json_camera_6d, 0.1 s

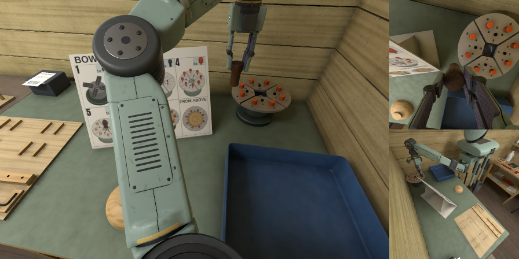R 131 -204 539, 0 71 70, 100 -2 2, 36. Base. Head -2 45. Camera 1329, 0 -71 -71
{"arm": {"position": [0.131, -0.204, 0.539], "rotation": [-0.028, -0.700, 0.713, 1.000, -0.018, 0.022], "gripper": 0.036}, "base": [0.000, 0.000, 0.000], "head": [-0.035, 0.785]}

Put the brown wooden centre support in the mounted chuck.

{"arm": {"position": [0.193, -0.215, 0.561], "rotation": [-0.029, -0.710, 0.704, 1.000, -0.021, 0.021], "gripper": 0.027}, "base": [0.000, 0.000, 0.000], "head": [-0.037, 0.786]}
